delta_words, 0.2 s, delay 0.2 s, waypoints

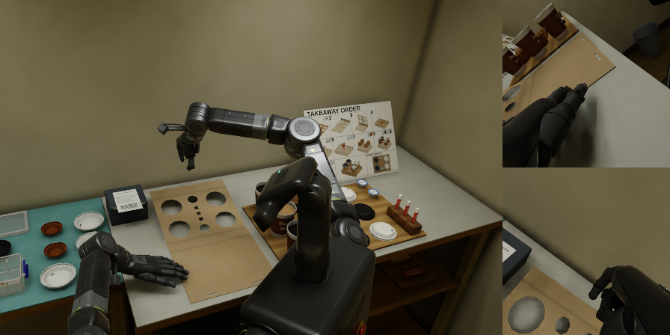R -161 744 1229, 5 99 -9, -41 11 91, 37, tips 15 11 112, 16 82 114, 6 43 74, -10 40 66, -21 39 59. L -212 955 879, 10 99 3, -90 10 -41, 30, tips 56 -104 75, 26 -143 96, 5 -154 102, -18 -145 97, -40 -123 85. Base. Camera 933, 4 51 86, 100 -7 0

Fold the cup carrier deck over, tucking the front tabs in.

R left 26 down 76 away 60 tipnear 4 tipright 2t500501500i500500500m500500500r500500500l500500500 L left 1 down 11 near 3 tipnear 3 tipleft 3 close 15t500500500i500500500m500524520r500500500l501500500 B500500500
